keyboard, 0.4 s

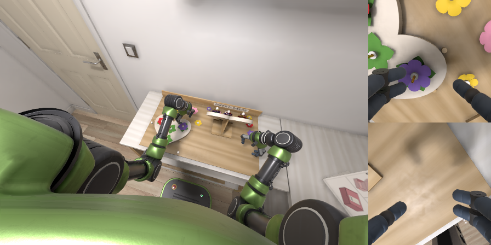R 375 699 248, 0 100 0, 63 0 -77, 62, tips 0 -40 139, 12 39 140, -12 39 140. L 6 722 459, 0 100 0, 85 0 53, 62, tips 0 40 138, 12 -39 140, -12 -39 140. Base. Camera 811, 0 86 51, 100 0 0

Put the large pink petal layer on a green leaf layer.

R> x1 L> d40 f19 w75 e8 x1
